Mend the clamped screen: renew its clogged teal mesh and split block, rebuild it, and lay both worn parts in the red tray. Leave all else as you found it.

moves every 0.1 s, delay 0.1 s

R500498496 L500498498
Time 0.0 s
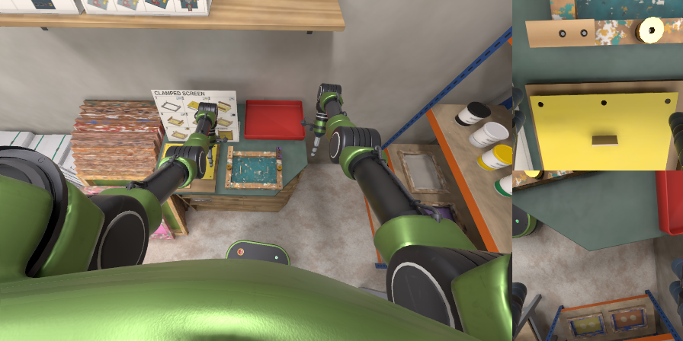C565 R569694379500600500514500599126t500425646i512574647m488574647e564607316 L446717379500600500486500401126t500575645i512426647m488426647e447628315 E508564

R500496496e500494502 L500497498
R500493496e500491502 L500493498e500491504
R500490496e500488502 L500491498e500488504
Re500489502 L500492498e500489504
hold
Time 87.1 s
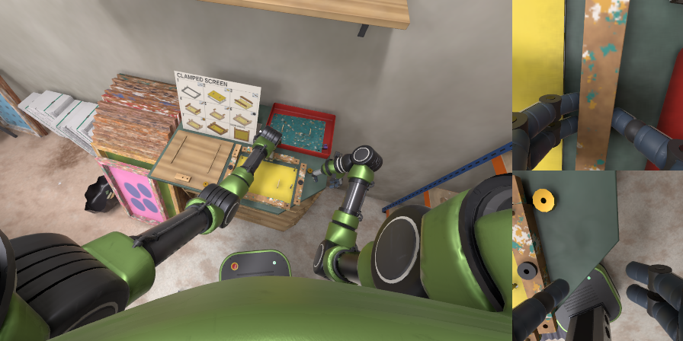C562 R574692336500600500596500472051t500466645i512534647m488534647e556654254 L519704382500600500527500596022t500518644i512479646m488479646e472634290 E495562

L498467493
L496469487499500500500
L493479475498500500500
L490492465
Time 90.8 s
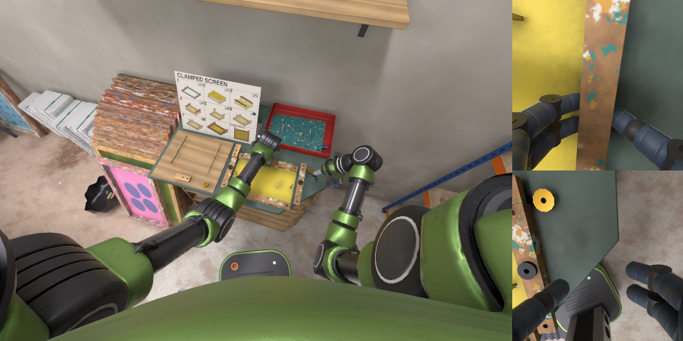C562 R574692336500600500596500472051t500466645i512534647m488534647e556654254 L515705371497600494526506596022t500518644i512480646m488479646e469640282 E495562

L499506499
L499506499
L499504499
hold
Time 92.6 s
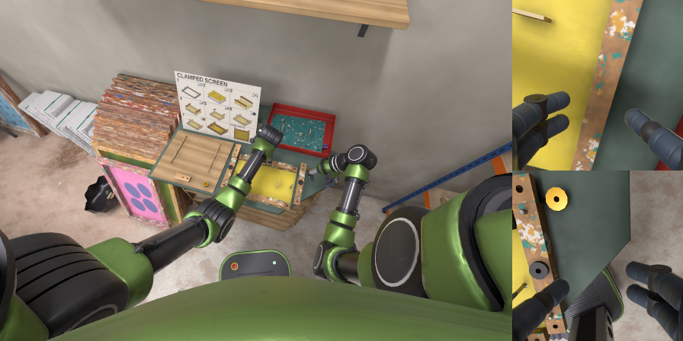C562 R570692337500600500596500472051t500466645i512534647m488534647e556654253 L512695370498600494499506600051t500534645i512467646m488467646e470640282 E495562

R489500502 L480499498502443503500
R488500502 L480499498502442504500
R488500502 L479499497502442504500
R487500503500499500500 L479499497502442503500
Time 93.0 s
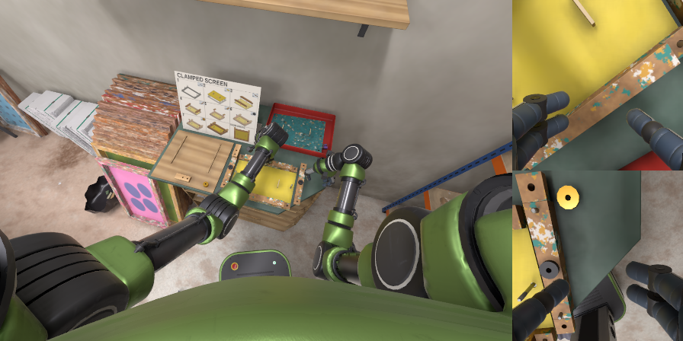C562 R566693338500600500596500471051t500466645i512534647m488534647e555654253 L506694370499600495436503577052t500535645i512467646m488466646e473636286 E495562

R486500503 L479499497502442503500
R485500503 L480499498502442502500
R485501503 L481500500502443501500
R485501503 L482500505504445499500
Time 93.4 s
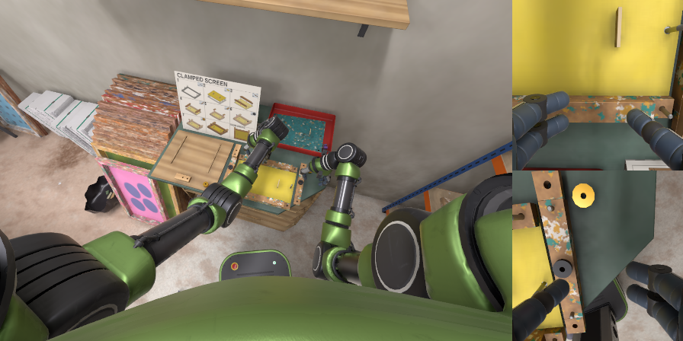C562 R561693340500600500596500472051t500466645i512534647m488534647e555654253 L499695369500600498401500511052t500535645i512466646m488466646e474630294 E495562

R485501503 L486499515507447495500
R486501503 L490498526512448491500
R487502502 L491496531514446488500
R488503502 L490495531514443486500
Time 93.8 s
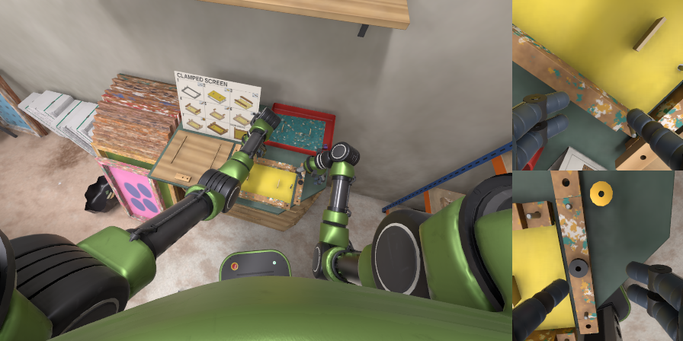C562 R557694341500600500596500472051t500466645i512534647m488534647e555654253 L496695376505600508410508457052t500535645i512466646m488466646e472624301 E495562

R490505501 L487494525511439485500
R491506501 L484496518508436484500
R493507500 L479497506504434484500
R494507500 L476499494500433484500
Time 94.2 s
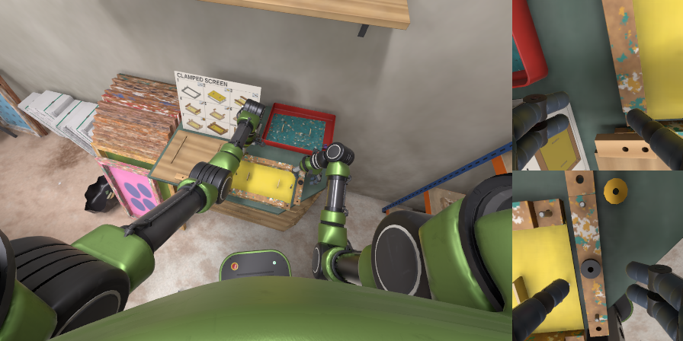C562 R554696342500600500596500472051t500466645i512534647m488534647e555654253 L492693385509596527463529411052t500535645i512466646m488466646e464626303 E495562

R496507500 L472501479494434485500
R497506499 L470502468489436486500
R498506499 L469503462484441489500
R499506499 L470503461480446492500
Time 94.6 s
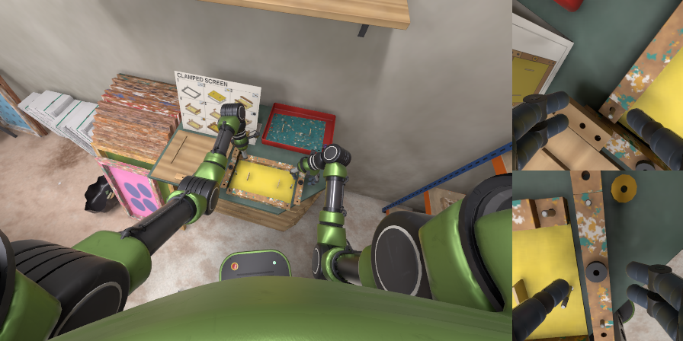C562 R553698342500600500596500472051t500466645i512534647m488534647e555654253 L483694378504597525541522411052t500535645i512466646m488466646e454636293 E495562

R499506500 L472502467479450496500
R500505500 L475501475480454498500
R500504500 L480505485487458499500
R500504499 L485512491493464499500
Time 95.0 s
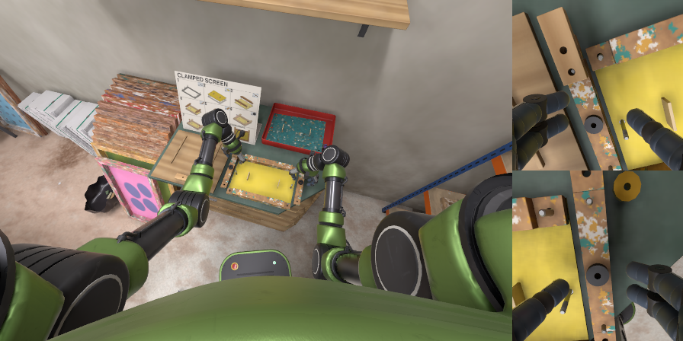C562 R553701342500600500596500472051t500466645i512534647m488534647e555654253 L473695368500600503585502447052t500535645i512466646m488466646e449640288 E495562

L491518495498475499500
R499502498 L495520497
L498514499
L499508499
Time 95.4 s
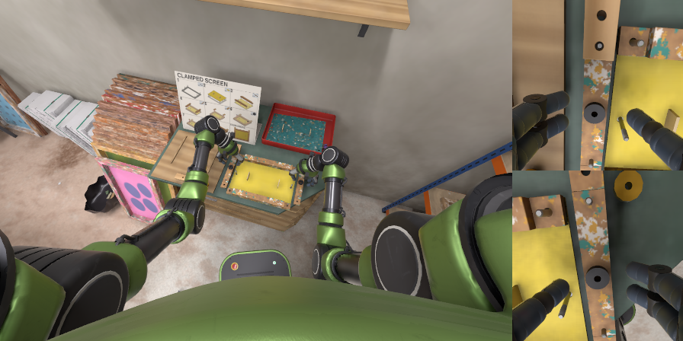C562 R553702342500600500596500472051t500466645i512534647m488534647e555654253 L470701366501600500596499472052t500535645i512466646m488466646e447642285 E495562

R500500500
hold
hold
hold
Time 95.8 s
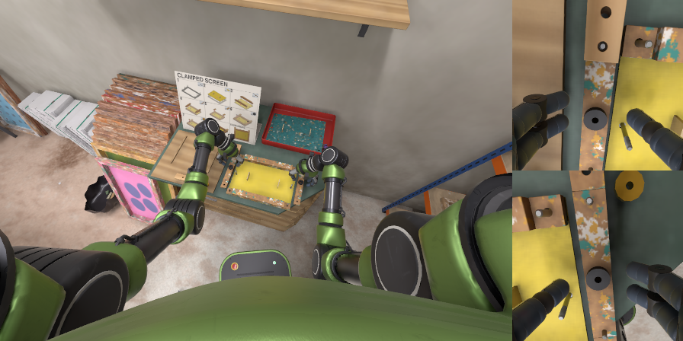C562 R553702342500600500596500472051t500466645i512534647m488534647e555654253 L470702366501600500596499472052t500535645i512466646m488466646e447642285 E495562

R500506499t500508500i500492500m500491500 L500506499t500492500i500508500m500508500
R500513499t500512500i500488500m500488500 L499513499t500488500i500512500m500512500
R500516499t500512500i500488500m500488500 L499515499500499501500t500488500i500512500m500512500
R500513499t500512500i500488500m500488500 L499512499t500488500i500512500m500512500
Rt500503499i500497499m500497499 Lt500497500i500502500m500502500
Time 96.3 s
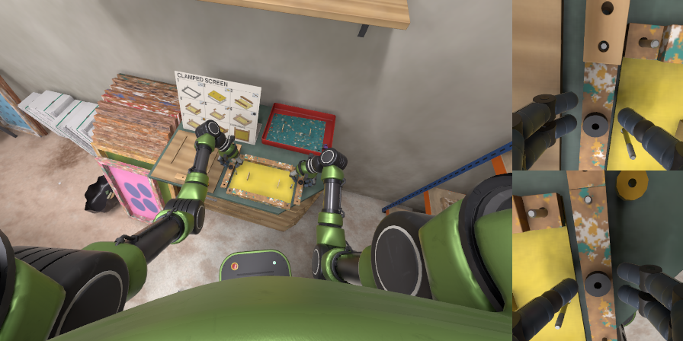C562 R553706342500600500596500472029t500477645i512523647m488523647e555654252 L470706366500600500596500473030t500524645i512477646m488477646e447642285 E495562

Rt500509496i500492497m500492497 Lt500491497i500507498m500507498
Rt500517493i500487495m500486495 Lt500483493i500513495m500513495
R500499499t500522490i500483494m500482493 L500499499t500478490i500517493m500517493
R500491499 L500492499t500480491
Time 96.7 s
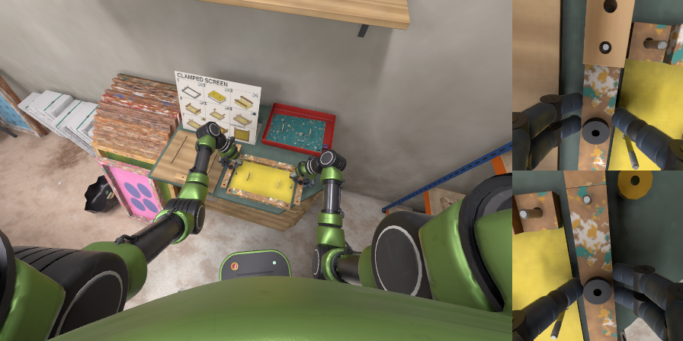C562 R553707342500600500596500472023t500480644i512520646m488520646e555654252 L470707366500600500596500473023t500520644i512480646m488480646e447642285 E495562

R500482499t500520492 L500483499t500480491i500518494m500518494
R500473499i500483494 L500474499t500480492
R499468499 L500469498
R495466497 L502467497
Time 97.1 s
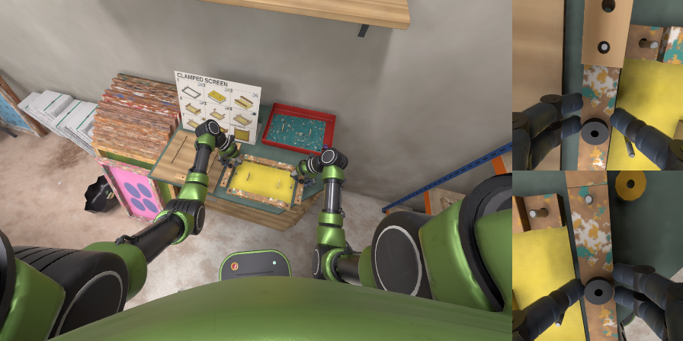C562 R553701342500600500596500472022t500481644i512520646m488520646e555654252 L470701366500600500596500473022t500519644i512480646m488480646e447642284 E495562

R489468495 L505468494
R477479490500499499500 L513478485500500501500
R467491486499499498500 L520489478501500502500
R470503487 L519501479
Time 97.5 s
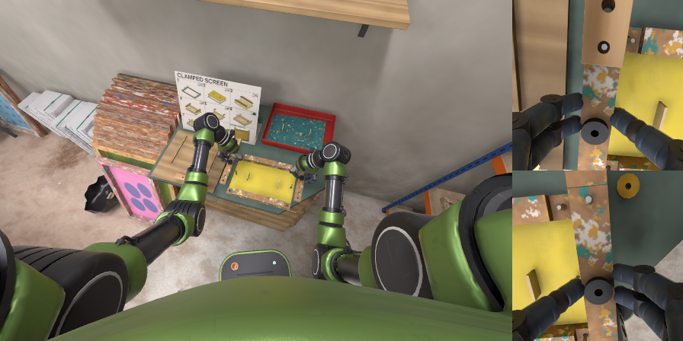C562 R548692340501600500596499473022t500481644i512520646m488520646e554654251 L473692363499600500596501473022t500519644i512480646m488480646e448644281 E495562

R480509490 L513508485
R491509495 L506508493
R496505498500500500500
hold
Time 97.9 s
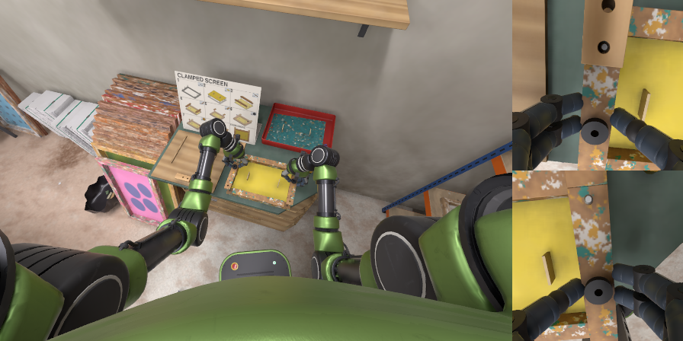C562 R541694338502600499596498473022t500481644i512520646m488520646e554654249 L477694359498600501596502473022t500519644i512480646m488480646e449646278 E495562

hold
hold
L499499498
R500500499 L499501499500500501500
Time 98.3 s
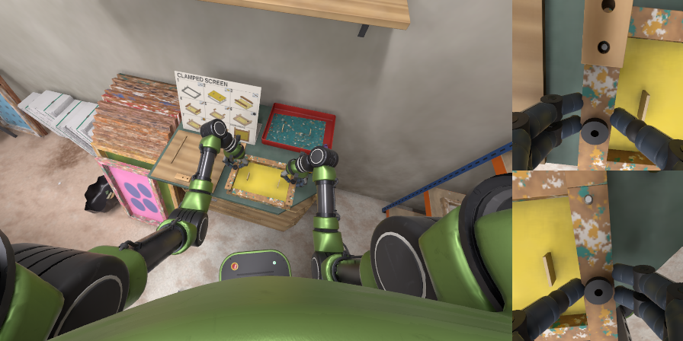C562 R541695338502600499596498473022t500481644i512520646m488520646e554654248 L477694359498600501596502473022t500519644i512480646m488480646e449646278 E495562

R500503500500500499500 L500503499
R500504500 L500505500500500502500
R500505500 L500505499
R500505499 L500505499
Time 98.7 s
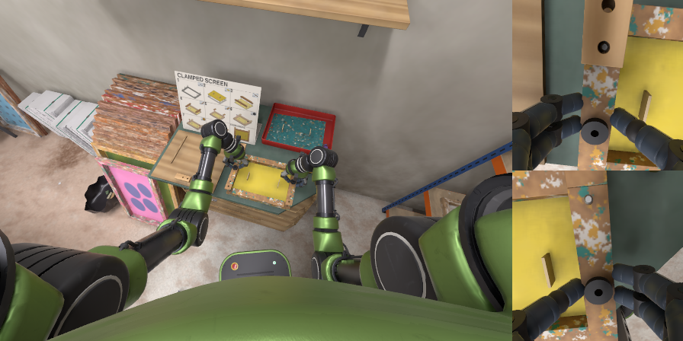C562 R541696338503600499596497473022t500481644i512520646m488520646e554654248 L477696359496600501596504473022t500519644i512480646m488480646e449646278 E495562

R500505499 L500504499
R499505499 L500505499
R499506499 L499505499
R500506499 L499506499
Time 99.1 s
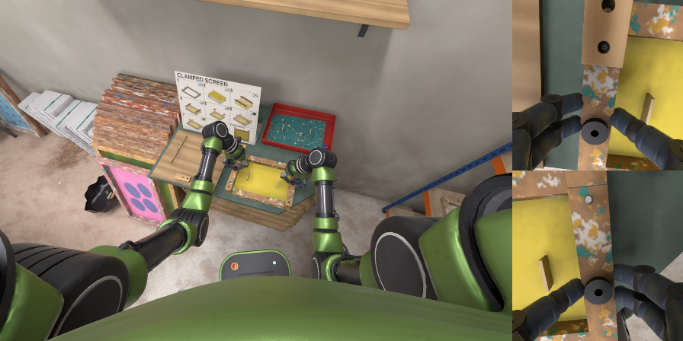C562 R541698338503600499596497473022t500481644i512520646m488520646e554654248 L477698359496600501596504473022t500519644i512480646m488480646e449646278 E495562

R501506499 L499506499
R501506499 L499506499
R500506498 L499506499
R500506498 L499506499
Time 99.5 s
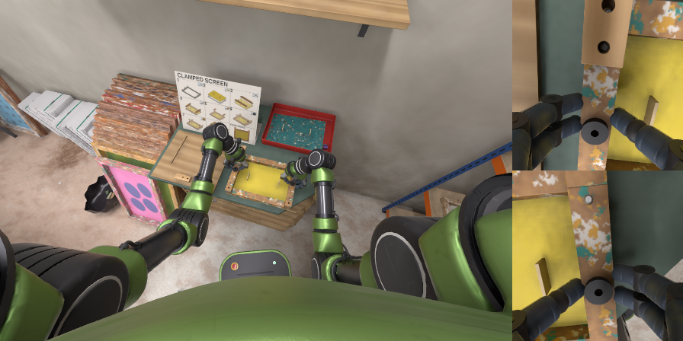C562 R541700338503600499596497473022t500481644i512520646m488520646e554654248 L477700359496600501596504473022t500519644i512480646m488480646e449646278 E495562

R500506499 L499506499
R500505499 L499505499
R500505499 L500505499
R500506499 L500506499
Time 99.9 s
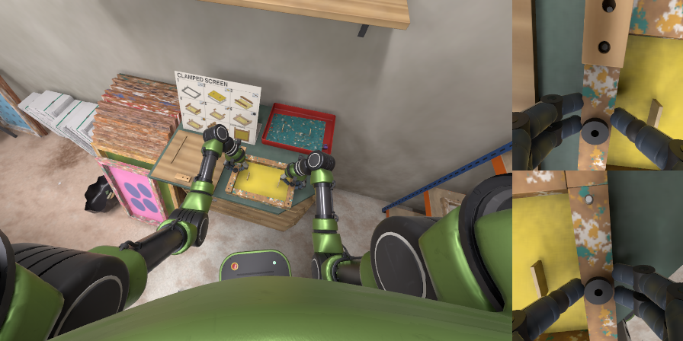C562 R541703338503600499596497473022t500481644i512520646m488520646e554654247 L477703359496600501596504473022t500519644i512480646m488480646e449646278 E495562

R500506499 L500506499
R500506499 L500506499
R500506499 L500505499
R500505499 L500504499
